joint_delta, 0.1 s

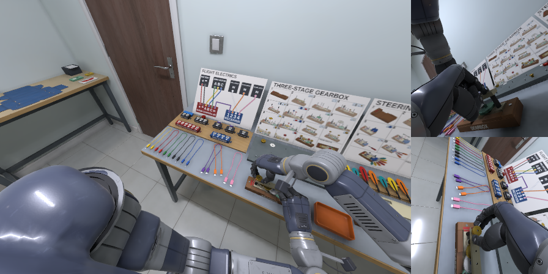R joints 41 64 -79 107 66 -70 1, 441 -41 82, 0 -1 -100, 51 86 -1, 17, tips 14 30 124, 24 62 125, 6 62 125, -10 43 56, -22 41 51. L joints -73 31 -1 60 -94 -93 90, 431 -148 71, 80 27 -54, -50 -18 -84, 0, tips 21 -44 80, 23 -47 125, 6 -43 74, -10 -40 66, -22 -38 60. Torso joints 508. Base. Camera 104 34 573, 64 31 -70, 43 -90 0

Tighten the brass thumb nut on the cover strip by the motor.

R463481488563296417836485t502511497i499496499m500496499r500499500l500500500 L501498501495506502501500t501499501i496512494m500500501r500500500l500500501 B500500500
